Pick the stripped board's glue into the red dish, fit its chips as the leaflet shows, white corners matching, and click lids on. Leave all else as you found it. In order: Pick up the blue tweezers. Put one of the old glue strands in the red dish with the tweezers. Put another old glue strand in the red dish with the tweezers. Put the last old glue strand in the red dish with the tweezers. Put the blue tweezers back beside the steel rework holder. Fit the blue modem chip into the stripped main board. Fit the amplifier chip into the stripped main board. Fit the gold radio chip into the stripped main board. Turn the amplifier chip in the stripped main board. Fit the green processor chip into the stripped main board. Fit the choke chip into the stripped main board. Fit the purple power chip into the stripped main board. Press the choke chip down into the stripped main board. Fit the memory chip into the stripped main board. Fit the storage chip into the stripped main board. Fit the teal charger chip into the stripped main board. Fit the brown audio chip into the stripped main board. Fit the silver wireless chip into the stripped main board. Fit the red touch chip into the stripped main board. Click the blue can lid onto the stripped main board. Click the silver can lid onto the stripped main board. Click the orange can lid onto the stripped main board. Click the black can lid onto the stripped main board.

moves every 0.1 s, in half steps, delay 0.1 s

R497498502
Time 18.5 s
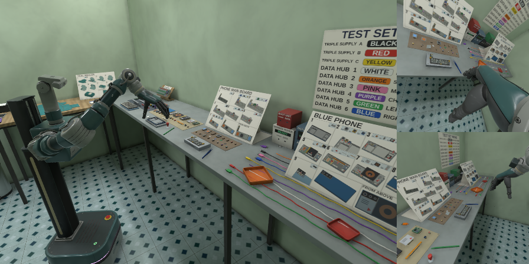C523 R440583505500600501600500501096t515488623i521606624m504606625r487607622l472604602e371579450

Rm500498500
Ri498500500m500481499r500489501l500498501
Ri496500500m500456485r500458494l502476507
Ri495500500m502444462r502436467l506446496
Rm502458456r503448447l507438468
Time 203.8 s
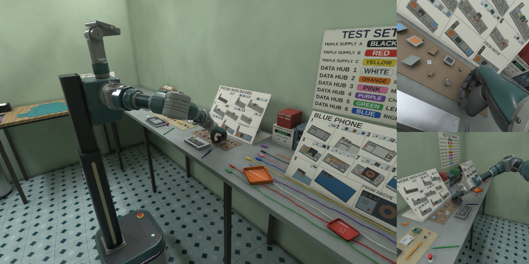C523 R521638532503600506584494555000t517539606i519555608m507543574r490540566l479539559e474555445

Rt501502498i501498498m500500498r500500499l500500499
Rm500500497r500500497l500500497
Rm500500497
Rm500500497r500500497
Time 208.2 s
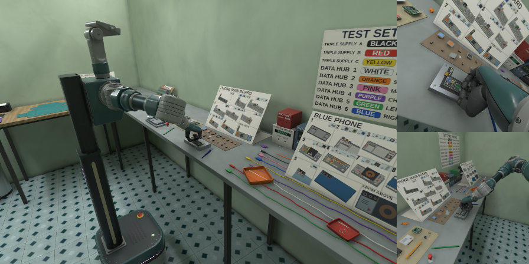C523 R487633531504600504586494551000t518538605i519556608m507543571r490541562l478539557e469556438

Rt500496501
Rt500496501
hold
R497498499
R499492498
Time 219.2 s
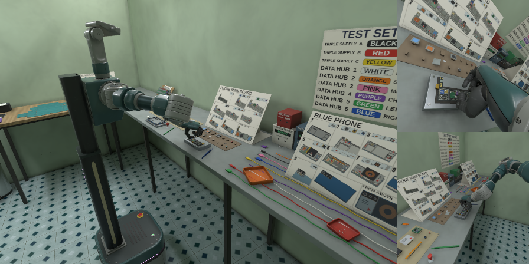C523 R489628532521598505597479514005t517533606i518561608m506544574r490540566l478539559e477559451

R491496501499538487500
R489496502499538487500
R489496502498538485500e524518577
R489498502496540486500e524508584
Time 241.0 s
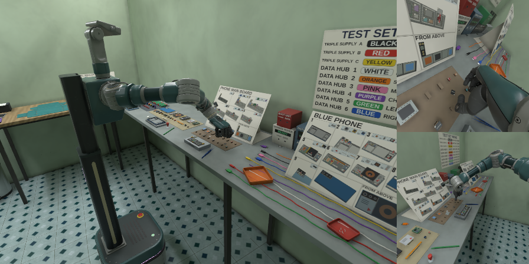C523 R529628528506600500584495446010t517529606i517564608m506543574r490540566l479539559e484547468

Rt500497500i501497499
Rt500503497i502490496m500500498r500500498l500500499
Rt500501500i500499500m500501500r500500499l500500501
Rt500503500r500500501l500500501
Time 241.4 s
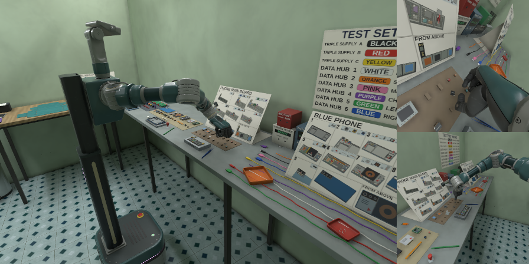C523 R529628528507600501584495446007t518530606i519560607m506543574r490540566l479539559e484547468

Rt501505499i500498499m500500499r500500499l500500499
R497498502t500501501i499502501m500500501r500500501l501500500
hold
R497498502m500500501r500500501l500500501
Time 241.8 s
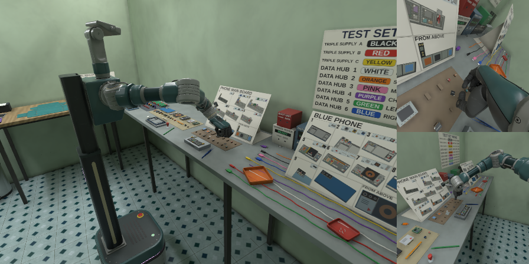C523 R529628528507600501584495446002t518534606i518559607m506544574r490540566l479539559e484547468

hold
hold
R499506503
R502516503
R502526503
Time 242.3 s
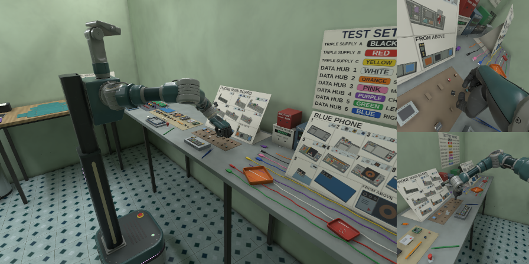C523 R530629528507600501584495446005t518533607i518561608m506544574r490540566l478539560e484547469

R502530503
R499528503502498499500
R498520501
R497512499
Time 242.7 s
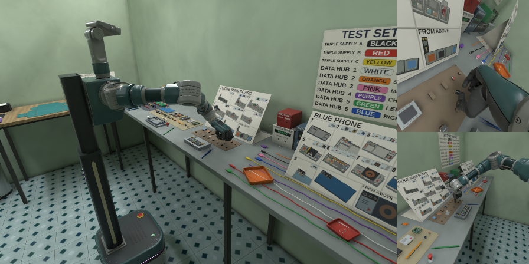C523 R530635529507600501584495447005t518533607i518561608m506544574r490540566l478539560e485550470

hold
hold
hold
R498504501
R499510503500502500500
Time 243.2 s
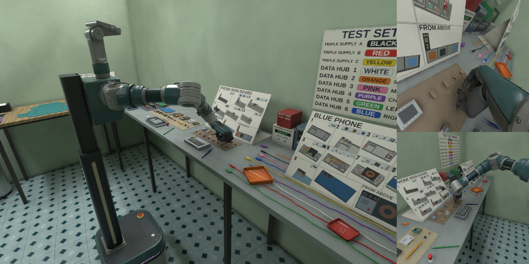C523 R530636529507600501584495447005t518533607i518561608m506544574r490540566l478539560e485550471

R499514503
R499514503
R498512501
R498508501
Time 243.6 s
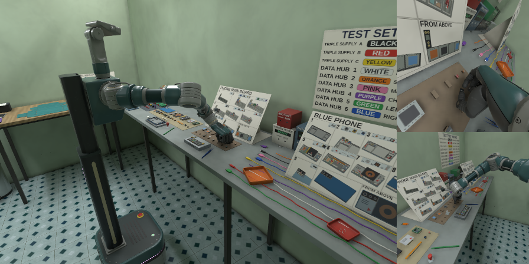C523 R531639529507600501584495446004t518533607i518561608m506544574r490540566l478539560e485552472

R497506499t500499500
hold
hold
Rt500502501i500497500
Rt500504501i501495500
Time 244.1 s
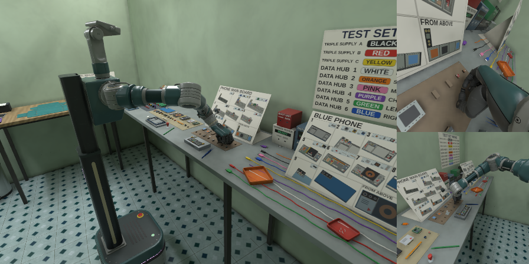C523 R531639529507600501584495446004t518533605i518561608m506544574r490540566l478539560e485552472

hold
Rt500501501i500498500
Rt500500499i500498498m500500499r500500499l501500499
Rt500501499i500497498m500500497r500500497l501500497
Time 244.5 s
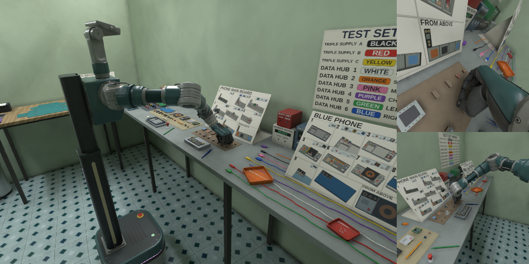C523 R531639529507600502584495446001t517535606i518559608m506543574r490540566l478539560e485552472

hold
Rt501502500m500500497r500500497
Rm500500497r500500497l500500498
hold
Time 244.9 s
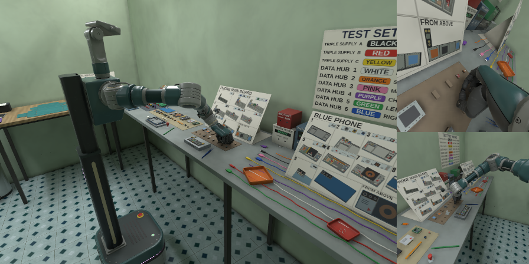C523 R531639529507600501584495446002t517534605i518559607m506544570r490540562l479539557e485552472

Rm500500497r500501497l500501498
hold
hold
R496498500m500500499r500501499l500501499
R496490500i500498500r500501500
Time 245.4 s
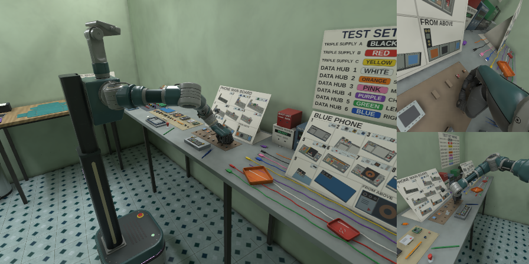C523 R531639529507600501584495446002t518534606i518559607m506544567r490541560l479540554e485552472

R496480500t500501500m500500501
R496474500r500500501l501499501
R497482499m500500502r500500502
Ri500499499l500499502
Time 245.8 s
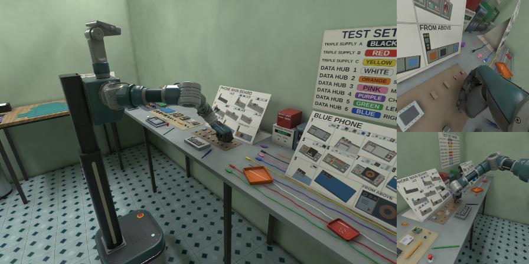C523 R531636529507600501584495446002t518534606i518558608m506544568r490541560l479540554e485551471

R498498501m500500502
Rr500499501l500500501
hold
R496492500
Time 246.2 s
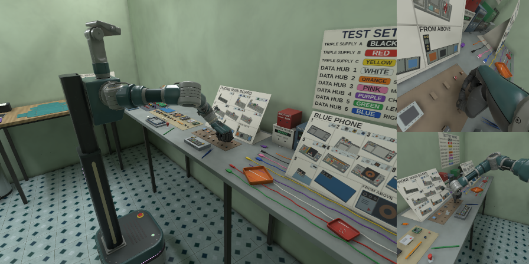C523 R531636529507600501584495446002t518534606i518558608m506543570r490541562l479540556e485550471

R497482499
R489474502500514500500
R472474504498536501500
R458482508498554501500e509496544
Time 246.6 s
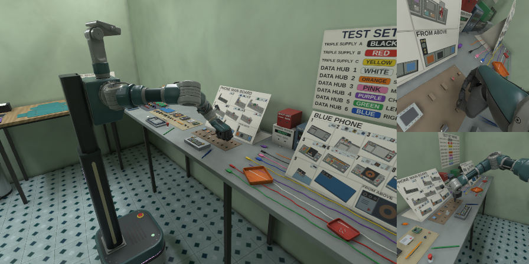C523 R529632529507600501578495437002t518534606i518558608m506543570r490540562l479540556e485549472

R449492508498562501500
R446496508500564500500
R445500506498564501500
R445500506498564501500
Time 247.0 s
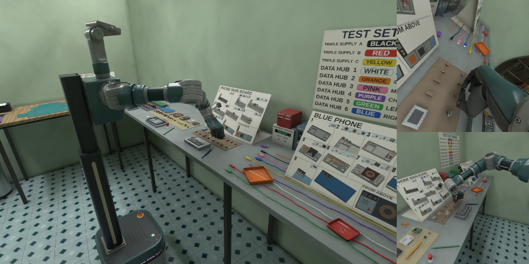C523 R518631531506600498544496410002t518534606i518558608m506543570r490540562l479540556e487550481

R445500506498564501500
R445500506500564500500
R448500507500564500500
R448500507499564503500
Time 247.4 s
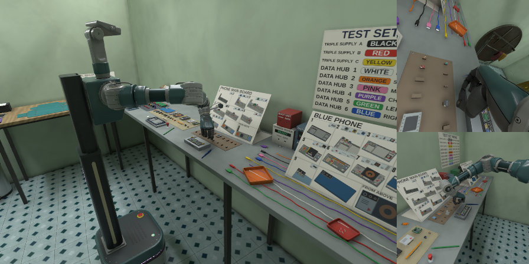C523 R508631532504600496501496400002t518534606i518558608m506543570r490540562l479540556e487554486

R446498508499564503500
R445498506501564502500
R447498505500562500500
R448500507500562500500
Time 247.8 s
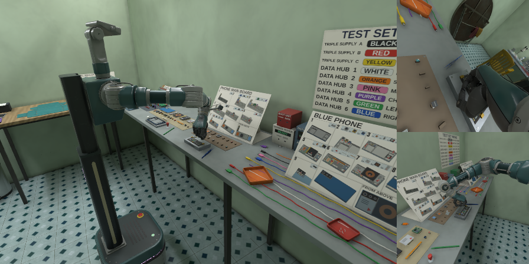C523 R497631533501600495458496409002t518534606i518558608m506543570r490540562l479540556e487558486

R448500507501564502500m500500501r500500501l500500501
R449500506501560502500e502458496
R455502504501552502500e502454492
R468502506502538499500
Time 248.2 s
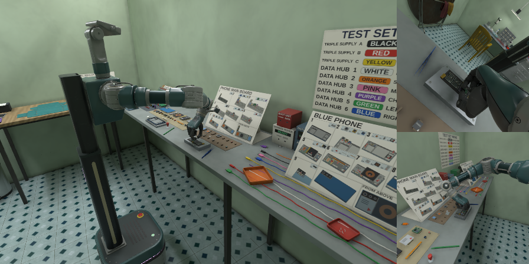C523 R488631535499600496425496434002t518534606i518558608m506543571r490540563l478540557e487553485

R479510501
R493508500
R496506500
R497502502500500500500
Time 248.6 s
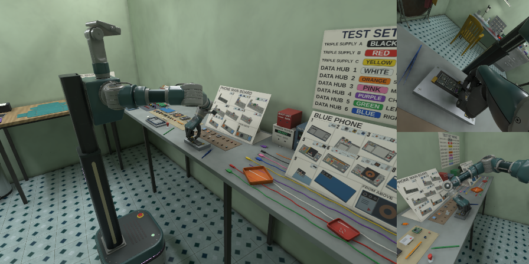C523 R485633535498600496420497440002t518534606i518558608m506543571r490541563l478540557e487554483

hold
R497498499
hold
R499500498500502500500
R499504498500504500500
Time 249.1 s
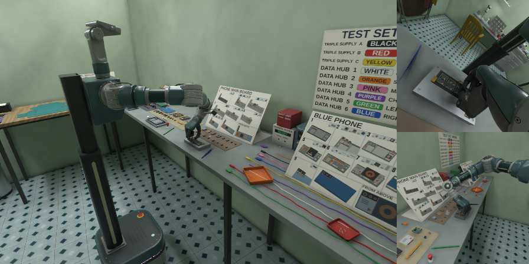C523 R485633535498600496420496441002t518534606i518558608m506543571r490541563l478540557e487554483

hold
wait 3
R497500502
hold
hold
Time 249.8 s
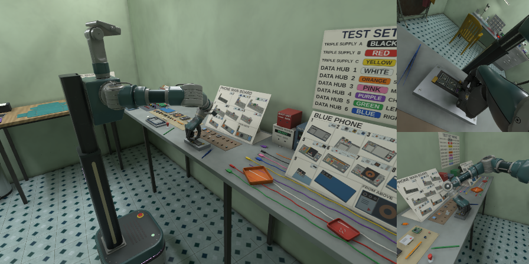C523 R485634535498600496419496442002t518534606i518558608m506543571r490541563l478540557e487555483

hold
R496498500
hold
hold
R497500499
hold
hold
R497498499
hold
R497498499
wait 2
Ri500499500
Rt500499500i500499500
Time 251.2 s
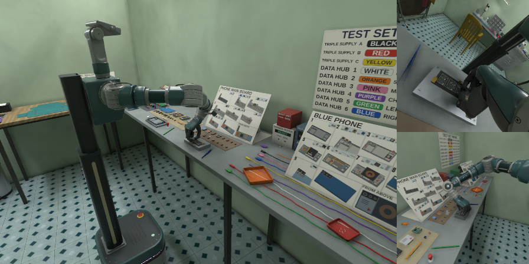C523 R485634535498600496419496442002t518534606i518558608m506543571r490541563l478540557e487555483

Ri500501500
Rt500498500i500502500
Rt500498500i500504500m500500501r500500501
Rm500500502r500500502l500500501
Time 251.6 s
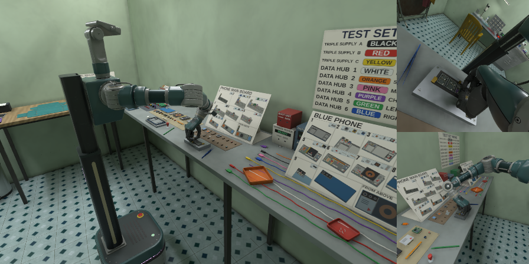C523 R485634535498600496419496442004t518533606i518560608m506543571r490541563l478540557e487555483

Rm500500502
Rm500500502r500500502l500500502
hold
Rm500500501
R498494501l501499501
R497486502
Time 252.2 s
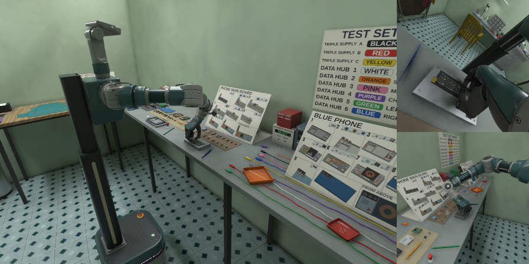C523 R485634535498600496419496442006t518532606i518562608m506543574r490540566l478540559e487555483

R495484503
hold
hold
R498500501
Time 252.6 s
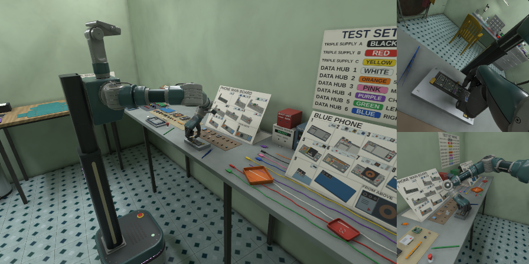C523 R485632535498600496419496442006t518532606i518562608m506543574r490540566l479539560e487554482

hold
R498498501499496498500t500502501i500497500
R504496502499484498500t500501500i500498499l500500499
R509496504500468500500t500502499i500498499m500500498r500500498l500500498
R514498503500452500500t500501500m500500501r499500500l500501500
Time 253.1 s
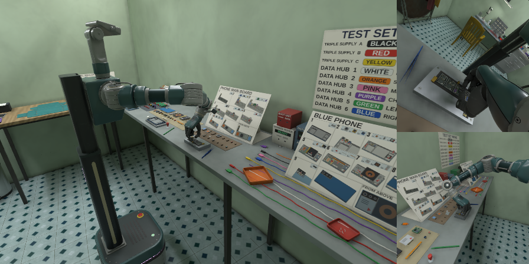C523 R486631535499600496423497436004t518533606i518560608m506543574r490540566l479539559e487554483

R515500502500442500500t500501499i500498499m500500499r500500499l500500499
R515500502497436499500i500498500m500500498r500500498l500500498
R517500504499436498500t500501501i500499501m500500501r500500501l500500501e500486531
R517498504499436498500t500501500i500499500m500500501r500500501l500500501
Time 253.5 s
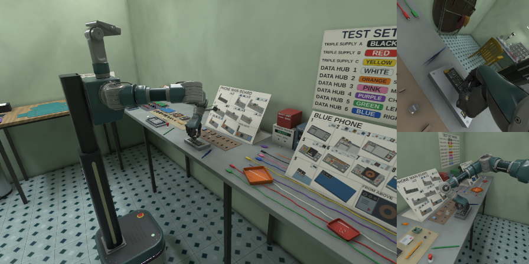C523 R489631536501600495455496411002t518534605i518559607m507543572r490540564l479539558e487553489

R518498503500436500500t500502500m500500499r500500499l500501500
R517500501500434500500t500499500i500499500m500501501r500500501l500500501
R518500503499436498500t500501500i500498500m500500499r500500499l500500499
R517500504499436498500t500500501i500500501m500500502r500500502l500499501
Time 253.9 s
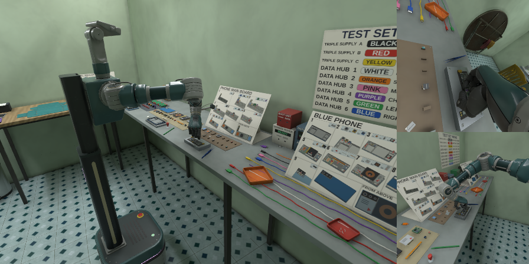C523 R494631536503600496505496400001t518535606i518558607m507543573r490540565l478539559e487549492

R517502504500436500500
R518500503500436500500i500501500
R517500501500436500500e498480485
R518500503502436499500
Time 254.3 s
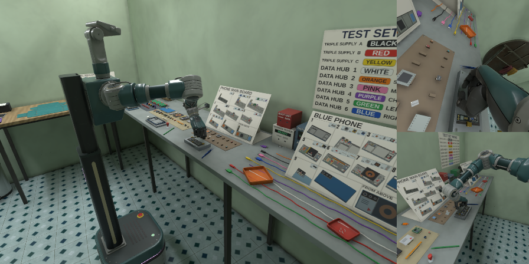C523 R499632537505600497548495412000t518536607i518558608m507543574r490540566l478539559e487546489

R518500503502436499500
R518500503500436500500e497498454
R517500504500436500500e496512441
R517500504502436499500e493528429
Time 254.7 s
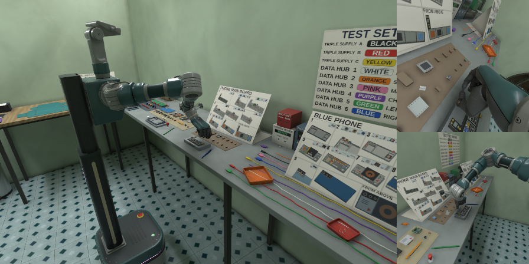C523 R503632538505600499582495442000t518536607i518559608m507543574r490540566l478539559e486545481

R518502503502436499500
R520500502502436499500
R519500504502434499500e482514429
R519500504502434499500e478516424
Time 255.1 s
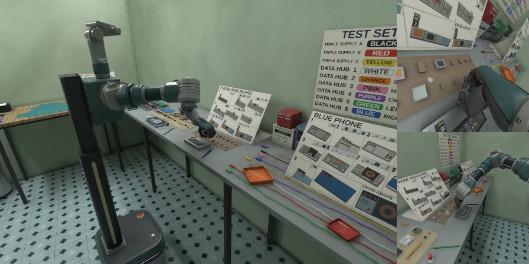C523 R507632538505600502599495484000t518536607i518559608m507543574r490540566l478539559e484547467

R519500504502436499500e476520428
R520498506502436499500e475516433
R519500504502436499500e474516439
R521502503502438499500e476512451
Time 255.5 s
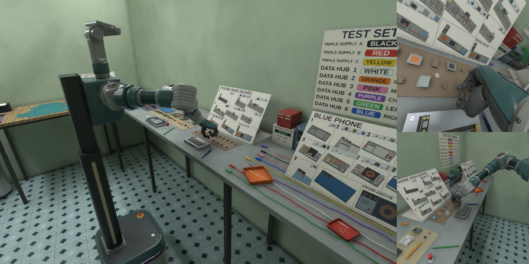C523 R511632539505600504597494524000t518536607i518559608m507543574r490540566l478539559e480550457

R519506504503444501500e481512462
R515512505503464501500
R508516502
R501512502500498500500
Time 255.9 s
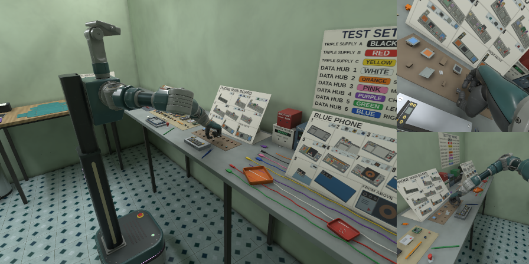C523 R515635540503600505584494554000t518536607i518559608m507543574r490540566l478539559e477552450

hold
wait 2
R497500502
R496504505
R494508506500502500500
